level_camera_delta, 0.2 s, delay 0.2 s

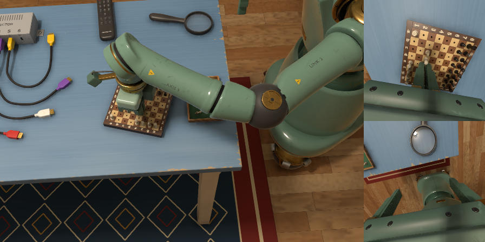R 133 686 735, 0 100 0, -6 0 100, 110. L -121 787 450, 0 100 0, 23 0 97, 4. Camera 1600, -2 88 47, 100 2 0

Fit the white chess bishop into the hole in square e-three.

R500500500 L500501500500500500512
